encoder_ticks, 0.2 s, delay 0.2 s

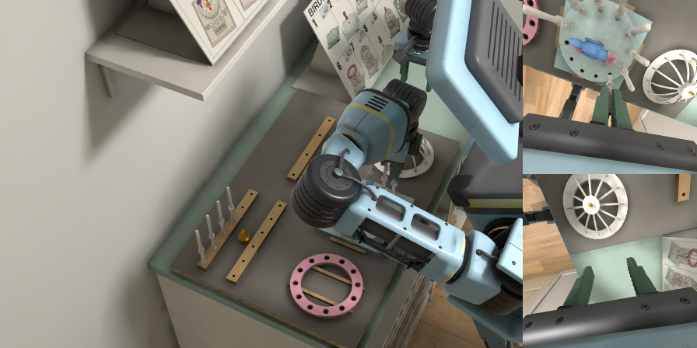R joints 133 58 -88 124 103 -97 -24, 416 -252 978, 0 0 -100, 100 1 0, 52. L joints 142 14 -99 116 109 -78 108, 362 -1 954, 0 0 -100, 17 -99 0, 6. Torso joints 366. Base. Camera 41 997 2196, 35 -53 -77, -87 -49 -6
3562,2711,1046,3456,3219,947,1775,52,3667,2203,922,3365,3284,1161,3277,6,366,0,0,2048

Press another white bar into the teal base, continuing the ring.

3562,2711,1046,3456,3219,947,1775,52,3650,2200,906,3372,3259,1175,3285,0,366,0,0,2048
